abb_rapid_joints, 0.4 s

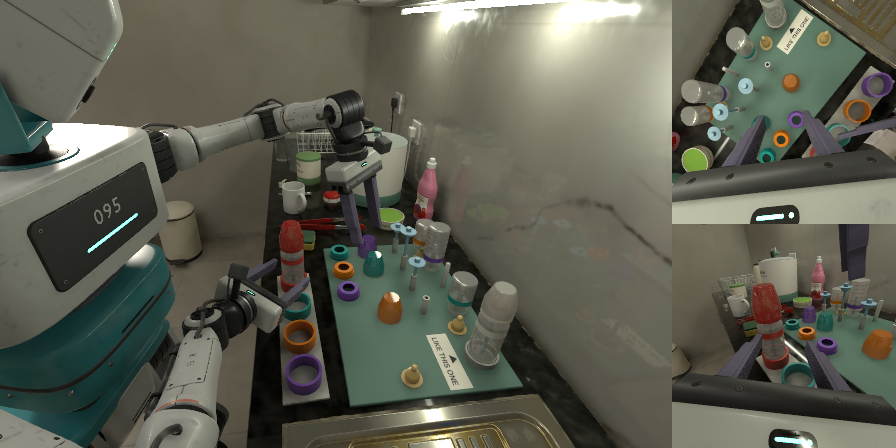R joints 79 12 -117 117 -26 -36 -63, 331 218 103, 26 93 -26, 92 -32 -23, 77. L joints 94 58 -77 105 -92 95 16, 497 278 201, 24 -5 -97, -50 -86 -8, 67. Torso joints 385. Base. Camera 498 -359 589, -9 86 -51, 99 12 3
T_ROB_R: MoveAbsJ [78.8,12.1,-116.6,116.8,-25.7,-35.8,-63.0], vmax, fine, tool0;
T_ROB_R: g_MoveTo 76.6;
T_ROB_L: MoveAbsJ [94.4,57.8,-76.6,105.2,-91.6,94.6,16.1], vmax, fine, tool0;
T_ROB_L: g_MoveTo 66.6;
Set_torso [384.6];
Set_base [0.0,0.0,0.0];

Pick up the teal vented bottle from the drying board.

T_ROB_R: MoveAbsJ [71.1,24.6,-107.6,120.4,-31.5,-31.6,-52.6], vmax, fine, tool0;
T_ROB_R: g_MoveTo 76.5;
T_ROB_L: MoveAbsJ [91.0,49.2,-78.4,93.0,-102.7,87.0,28.1], vmax, fine, tool0;
Set_base [-0.2,0.0,0.0];
